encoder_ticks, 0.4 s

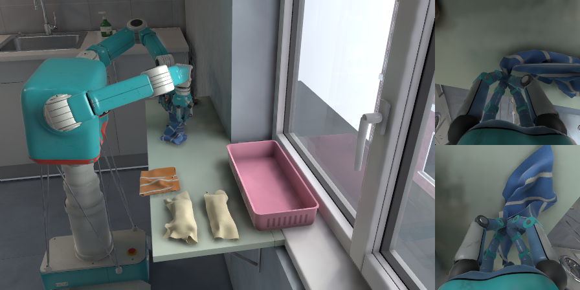R joints 111 13 -92 68 115 -76 -80, 446 80 62, -8 3 -100, -89 46 8, 0, tips 0 -9 120, 7 0 119, 0 4 118, -6 0 119. L joints 103 71 -96 125 -80 71 43, 390 235 58, -1 0 -100, 88 -47 -1, 0, tips 0 3 121, 9 0 122, 0 -5 123, -6 0 124. Torso joints 303. Base. Camera 376 -1494 768, 12 88 -47, 99 -15 -1
3307,2193,1006,2827,3352,1184,1142,0,0,-9,120,7,0,119,0,4,118,-6,0,119,3219,2855,953,3466,1135,2857,2534,0,0,3,121,9,0,122,0,-5,123,-6,0,124,303,0,0,2048

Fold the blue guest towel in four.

3315,2204,1011,2837,3356,1175,1153,0,0,5,110,-14,0,104,0,-13,104,15,0,104,3227,2852,963,3460,1150,2869,2498,0,0,-15,107,-19,0,100,0,25,97,27,0,97,303,0,0,2048
